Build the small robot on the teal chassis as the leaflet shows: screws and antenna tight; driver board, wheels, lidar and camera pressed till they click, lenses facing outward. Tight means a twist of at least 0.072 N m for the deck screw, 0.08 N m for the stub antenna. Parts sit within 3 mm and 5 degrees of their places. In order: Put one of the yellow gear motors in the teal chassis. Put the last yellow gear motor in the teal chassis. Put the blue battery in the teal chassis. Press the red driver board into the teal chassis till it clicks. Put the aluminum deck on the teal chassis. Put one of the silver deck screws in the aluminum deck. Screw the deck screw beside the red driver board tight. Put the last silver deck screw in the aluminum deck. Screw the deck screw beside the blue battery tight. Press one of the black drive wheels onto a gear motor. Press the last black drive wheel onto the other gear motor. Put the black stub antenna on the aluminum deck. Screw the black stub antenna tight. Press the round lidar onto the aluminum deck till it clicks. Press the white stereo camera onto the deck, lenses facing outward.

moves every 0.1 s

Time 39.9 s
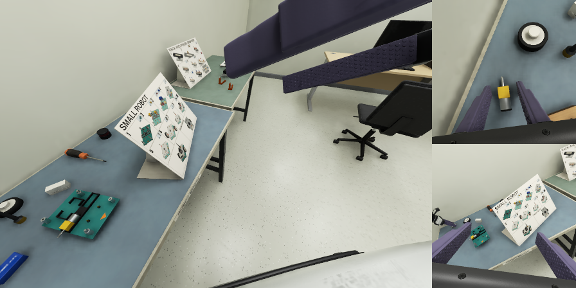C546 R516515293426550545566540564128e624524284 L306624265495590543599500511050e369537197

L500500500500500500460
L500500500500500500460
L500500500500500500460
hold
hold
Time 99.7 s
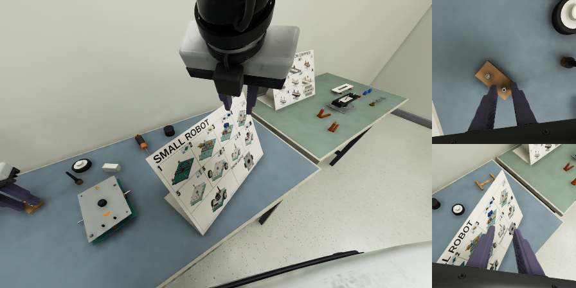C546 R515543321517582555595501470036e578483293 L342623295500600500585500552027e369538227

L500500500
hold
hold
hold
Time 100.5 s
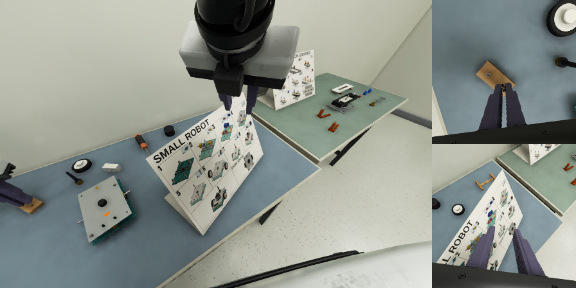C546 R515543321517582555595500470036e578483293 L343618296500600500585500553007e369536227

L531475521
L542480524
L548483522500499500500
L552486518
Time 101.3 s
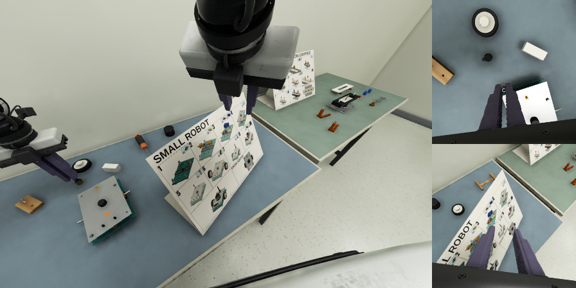C546 R515543321517582555595500470036e578483292 L384604310499600501585501553007e372531236

L556493492e503491506
L555494487e503493506
L554496482e503498507
L552497477e503500507
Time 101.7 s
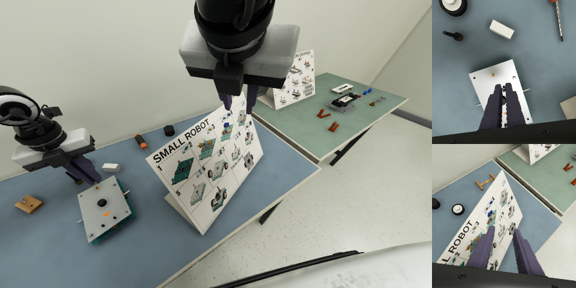C546 R514543321517582555595500470036e578483292 L406601306499600501584500554007e373528239

L549501471499499499500e503499506
L545506466e502500504
L537511468e501502503
L525517476
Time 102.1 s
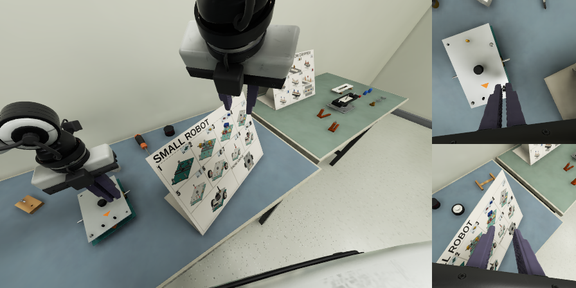C546 R514543321517582555595500470036e578483293 L428603292499600501584500555007e374528241

L513519485
L504515494
L500509498
L500506500
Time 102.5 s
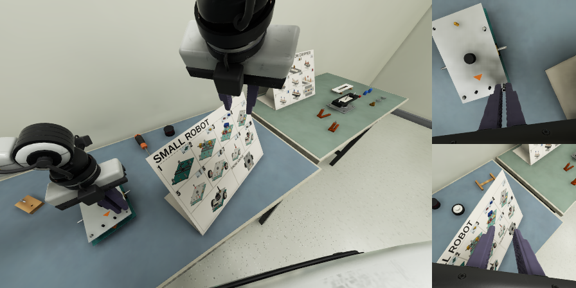C546 R515543321517582555595501470036e578483292 L432609288500600500584500555007e374531242

hold
L500501501
hold
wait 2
L500501499
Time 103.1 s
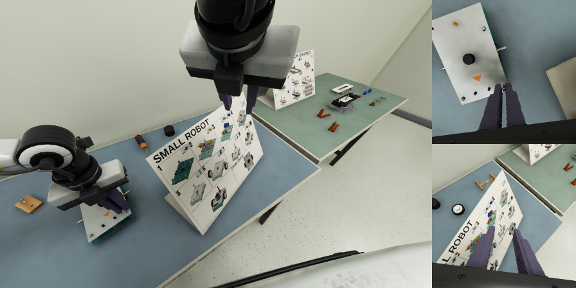C546 R515543321517582555595501470036e578483292 L432610288500600500584500555007e374531242

L500503498501500499500
L500504498
L500504499501500500500
L501504500
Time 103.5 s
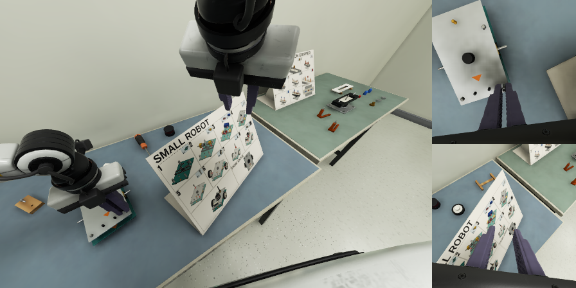C546 R515543321517582555595501470036e578483293 L432612288500600501584499555007e374532241

L501504501
L500504501
L499504500
L500505500
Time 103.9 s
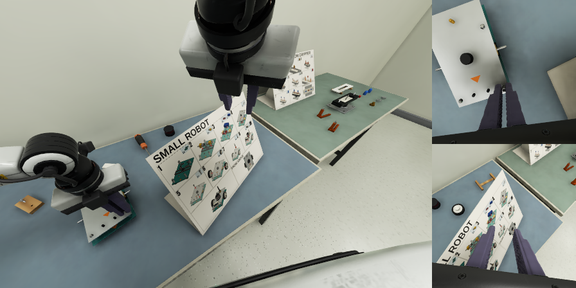C546 R515543321517582555595501470036e578483292 L432614288500600502584499555007e374533241

L500505500
L500505500
L500505500
L500503500
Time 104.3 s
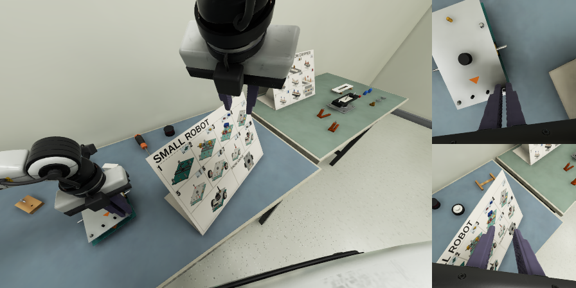C546 R515543321517582555595501470036e578483292 L432616288500600501584499555008e374534241

L500501500
hold
hold
L500501500500518500500
L500501500500537500500
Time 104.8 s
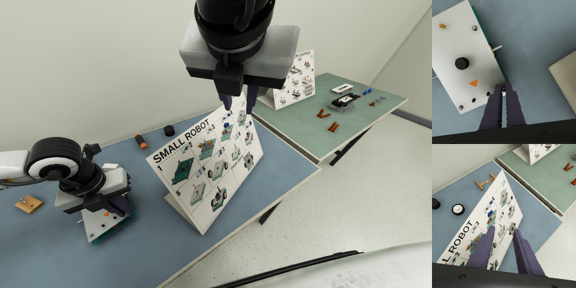C546 R514543321517582555595501470036e578483293 L432616288500600502589499545007e374534241

L500501500500548500500e500497500
L500501500500553500500
L500501500500555500500
L500501500500556500500
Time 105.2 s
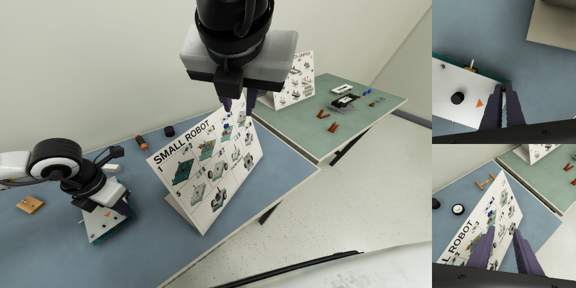C546 R514544321517582555595501470036e578483293 L432617288501600501592499460007e374534241

L500501499500556500500e501496501
L500501499500555500500
L500501499500555500500
L500501500500556500500
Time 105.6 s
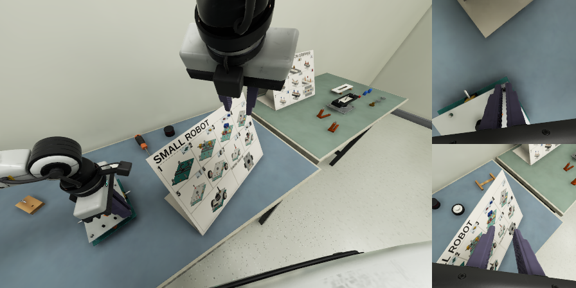C546 R514543321517582555595500470036e578483293 L432617288502600500531499405008e374533242

L500501500499556500500
L500501500500556501500e502496504
L500501500500555500500
L500501500500555500500
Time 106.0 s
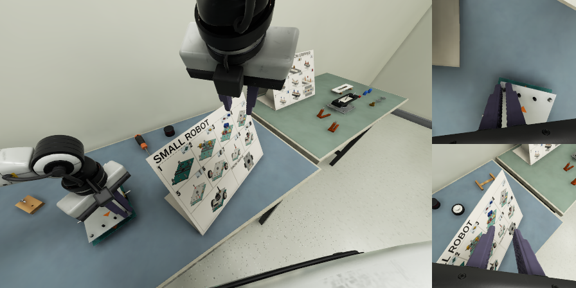C546 R514543321517582555595501470036e577483293 L432616288501600498449499414008e375532243

L500501500500556500500
L499501500500556500500e501498501
L499501500500555500500
L500501500500555501500
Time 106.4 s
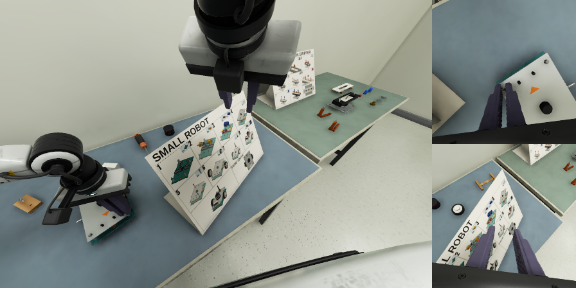C546 R514542321517582555595501470036e578483292 L432615288500600499404499471008e375530243

L500501500500556501500e501497503
L500501500500555500500
L500501500500547500500
L500501500500536500500
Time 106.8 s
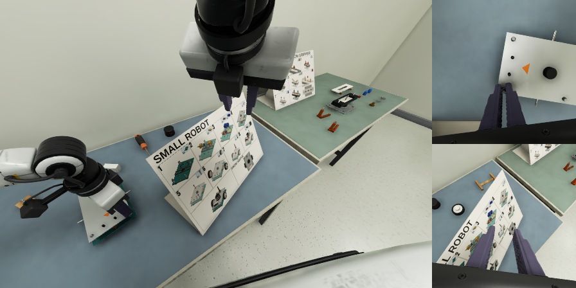C546 R515543321517582555595501470036e578483293 L432616288498600500415499553008e375531244

L500501500500520500500
L500501500500507500500
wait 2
L500500500500500500500
hold
